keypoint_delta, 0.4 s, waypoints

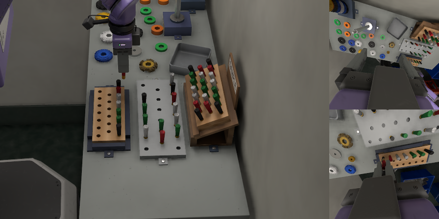R -84 955 1163, 1 100 0, 6 0 -100, 12. L 58 743 1407, 0 100 0, 12 0 -99, 94. Base. Camera 1082, 2 69 72, 100 -3 0

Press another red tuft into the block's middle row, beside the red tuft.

R462539489498501486496501511 L500500500501501500501500500 B500500500
